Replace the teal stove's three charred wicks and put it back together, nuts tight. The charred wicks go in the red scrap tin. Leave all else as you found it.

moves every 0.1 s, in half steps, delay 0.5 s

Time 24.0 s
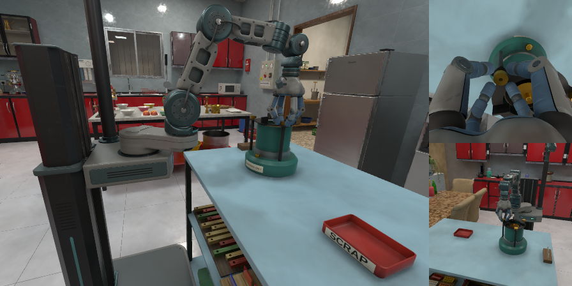C517 R564532444500600500510500600034t500473657i527500657m500527657r473500657e495458427

R500498500500616500500
R500500500500614500500
R500502500500614500500
R500500500500616500500
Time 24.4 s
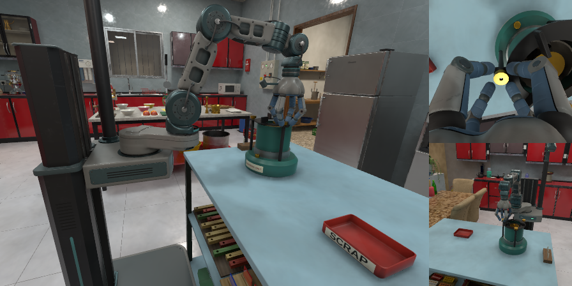C517 R564532444500600500580500560034t500473657i527500657m500527657r473500657e494457429

R500498500500616500500
R500498500500616500500
R500500500500614500500
R500500500500614500500e498500510
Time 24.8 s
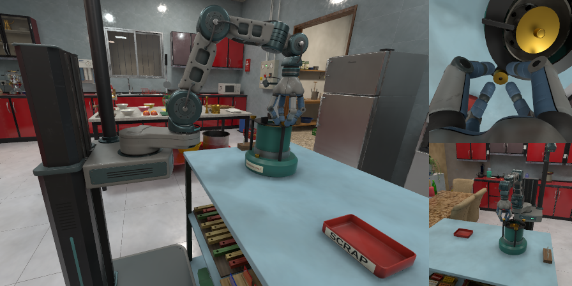C517 R564532444500600500598500482034t500473657i527500657m500527657r473500657e494457433

R500500500500616500500
R500500500500616500500
R500500500500614500500
R499500502498612499500
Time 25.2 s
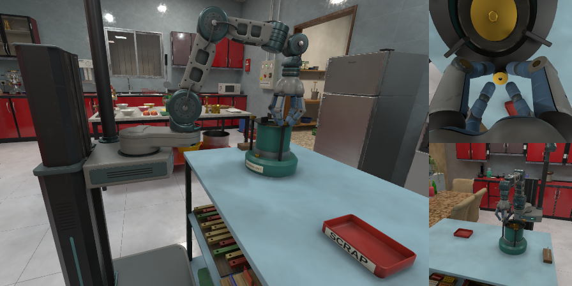C517 R564532444500600500553500415034t500473657i527500657m500527657r473500657e493457436

R500500500498606499500
R500500500500594500500t500504500i496500500m500496500r504500500
R500500500500570500500
R500500500500544500500t500505500m500496500
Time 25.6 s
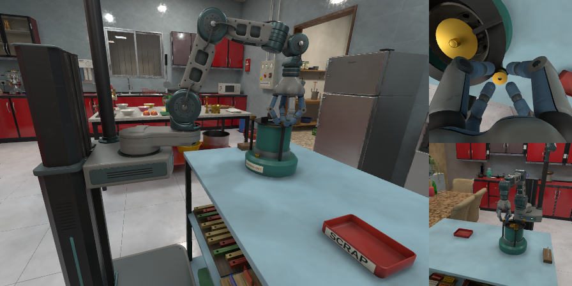C517 R564532444500600500474500404034t500473657i527500657m500527657r473500657e493457439

R500500500500522500500t500505500i496500500m500496500r504500500
Rt500505500m500496500r504500500
Rt500499500i496500500m500496500
Rt500499500i496500501m500501500r499500500
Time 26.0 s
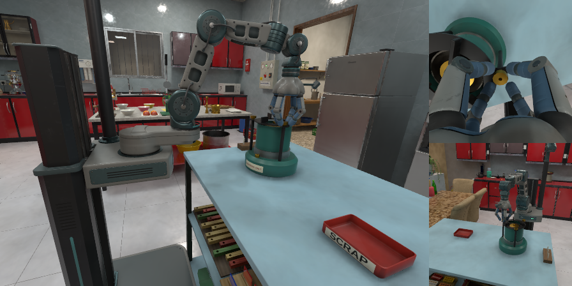C517 R564532444500600500417500445031t500475657i525500657m500525657r475500657e493457442

Rt500505498i496500498m500494498r506500498
Rt500515493i483500490m500481490r519500490
Rt500519490i476500485m500474485r526500485
R500502500t500517491m500475486r525500486
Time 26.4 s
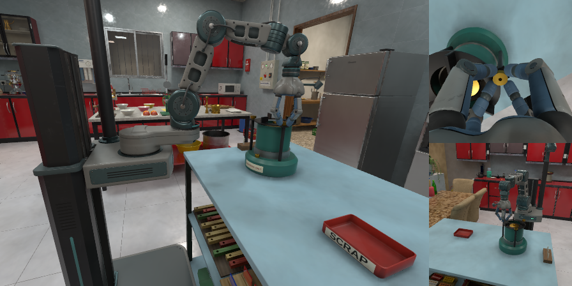C517 R564532444500600500410500457023t500479658i521500657m500522658r478500658e493457443

Ri478500488r524500487
Rt500516492
hold
hold
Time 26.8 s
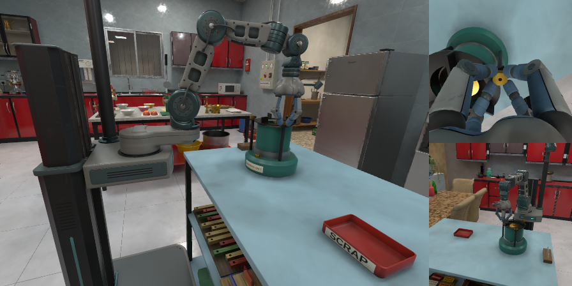C517 R564532444500600500410500457020t500481657i519500656m500520657r480500657e493457442

R499502502500484500500i479500489m500477488r522500488
R499502502500466500500t500515493i480500489m500478488
R499500502500438500500
R500500500500416500500t500517491i477500486m500475485r525500486
R500502500500398500500t500519490i474500484m500472483r527500484
R498502499500390500500t500520489m500471482r528500483
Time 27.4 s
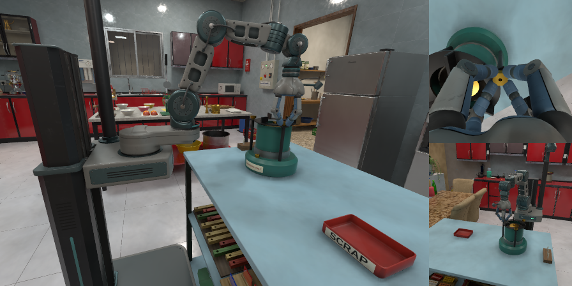C517 R564532444500600500410500456019t500481657i519500656m500520657r480500657e493457442

R498500499500386500500e500498476
R498500499500384500500
R498502499500384500500
R498502499500384500500
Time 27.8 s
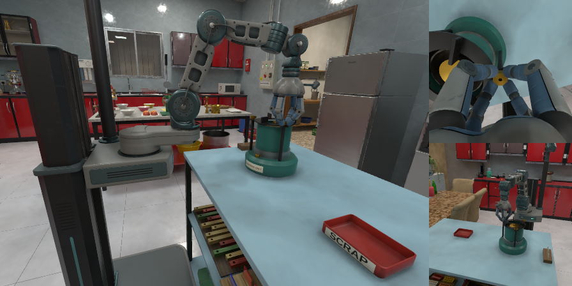C517 R564532444500600500441500420019t500481657i519500656m500519657r480500656e493457440

R498502499500384500500
R498502499501384503500
R500502500499386502500
R500502500500386500500
